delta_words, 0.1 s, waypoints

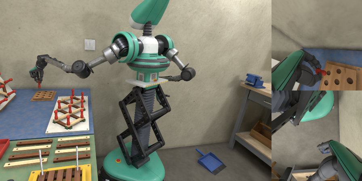R 322 575 1396, 79 28 -54, -18 96 24, 96, tips 15 -12 123, 21 106 124, 4 106 125, -13 107 122, -28 104 102. L -707 445 1272, -1 100 1, 87 1 -50, 12, tips 15 -33 124, 24 -59 126, 6 -60 125, -10 -41 56, -22 -41 51. Base. Camera 557, 3 34 94, 100 -9 0

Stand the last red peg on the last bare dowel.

R right 0 tipaway 0t500500500i500500500m500500500r500500500 L right 19 up 4 near 11 tipaway 0 close 12t502485495i499509497m499507497r500498499l501500501 B500500500
